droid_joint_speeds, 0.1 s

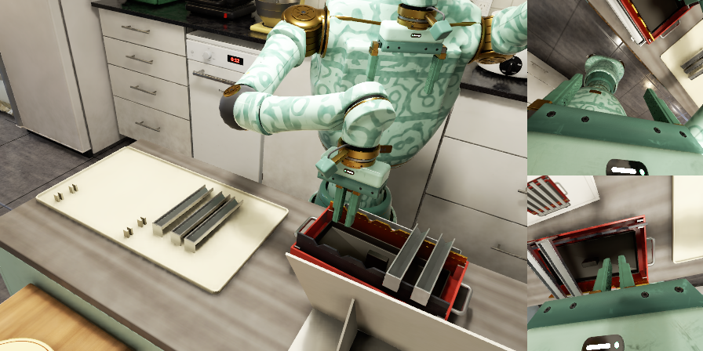R joints 79 30 -59 93 121 -140 -40, 549 -175 129, 7 -3 -100, -54 -84 -1, 13. L joints 134 3 -89 98 -90 106 -119, 344 -59 307, 0 0 -100, 0 -100 0, 110. Torso joints 278. Base. Camera 1143 -341 617, -83 2 -56, -1 100 4

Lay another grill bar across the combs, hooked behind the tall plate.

[-0.36, 0.60, 0.26, 0.43, -0.06, 0.12, -0.32, 0.88, 0.00, 0.00, 0.00, 0.00, 0.00, 0.00, 0.00, 0.00, 0.000, 0.000, 0.000, 0.00]
